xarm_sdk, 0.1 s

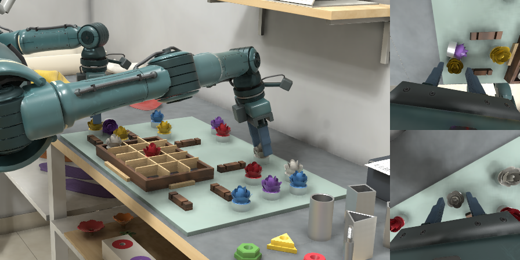R 672 -85 49, 27 -6 -96, -25 -97 -1, 52. L 411 289 59, 0 0 -100, -25 -97 0, 53. Base. Camera -196 -1237 514, 49 82 -29, 86 -51 2
right.set_servo_cartesian([671.6, -84.8, 49.5, -179.5, -15.9, -14.6])
right.set_gripper_position(402)
left.set_servo_cartesian([411.2, 289.2, 59.4, -179.9, 0.0, -14.5])
left.set_gripper_position(406)
base.move(0.0, 0.0, 0.0)

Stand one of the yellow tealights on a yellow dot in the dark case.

right.set_servo_cartesian([671.7, -84.8, 49.7, -179.5, -15.9, -14.6])
left.set_servo_cartesian([411.3, 289.2, 48.8, -180.0, 0.0, -14.4])
